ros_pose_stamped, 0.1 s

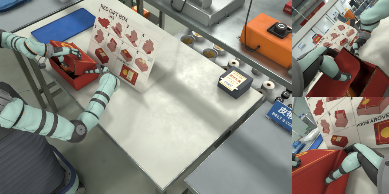R 535 -80 864, -29 92 -27, 91 19 -36, 81, tips 16 -12 103, 17 88 105, 3 89 105. L 463 -35 937, 33 -14 -93, -87 35 -36, 57, tips 14 -5 104, 18 -75 105, 3 -74 105. Base. Camera 22 -964 1870, 44 44 -78, 70 -72 -1
right_pose: {position: {x: 0.5348, y: -0.0796, z: 0.8643}, orientation: {x: -0.584, y: -0.542, z: -0.257, w: 0.547}}
right_gripper: {position: 0.0806}
right_thumb: {thumb_x: 0.0155, thumb_y: -0.0123, thumb_z: 0.1027}
right_index: {index_x: 0.0175, index_y: 0.0877, index_z: 0.1047}
right_middle: {middle_x: 0.0031, middle_y: 0.0893, middle_z: 0.1054}
left_pose: {position: {x: 0.4633, y: -0.0346, z: 0.9374}, orientation: {x: -0.549, y: 0.816, z: -0.152, w: 0.100}}
left_gripper: {position: 0.0572}
left_thumb: {thumb_x: 0.0136, thumb_y: -0.0049, thumb_z: 0.1037}
left_index: {index_x: 0.0182, index_y: -0.0750, index_z: 0.1050}
left_middle: {middle_x: 0.0034, middle_y: -0.0744, middle_z: 0.1052}
base: {forward: 0.0000, left: 0.0000, turn_left: 0.000}

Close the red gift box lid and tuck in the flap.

right_pose: {position: {x: 0.5342, y: -0.0798, z: 0.8609}, orientation: {x: -0.582, y: -0.546, z: -0.261, w: 0.544}}
right_gripper: {position: 0.0732}
right_thumb: {thumb_x: 0.0013, thumb_y: -0.0057, thumb_z: 0.1033}
right_index: {index_x: 0.0175, index_y: 0.0892, index_z: 0.1041}
right_middle: {middle_x: 0.0032, middle_y: 0.0895, middle_z: 0.1054}
left_pose: {position: {x: 0.4589, y: -0.0339, z: 0.9251}, orientation: {x: -0.548, y: 0.817, z: -0.150, w: 0.099}}
left_gripper: {position: 0.0575}
left_thumb: {thumb_x: 0.0111, thumb_y: -0.0018, thumb_z: 0.1058}
left_index: {index_x: 0.0182, index_y: -0.0700, index_z: 0.1060}
left_middle: {middle_x: 0.0034, middle_y: -0.0741, middle_z: 0.1051}
base: {forward: 0.0000, left: 0.0001, turn_left: 0.000}
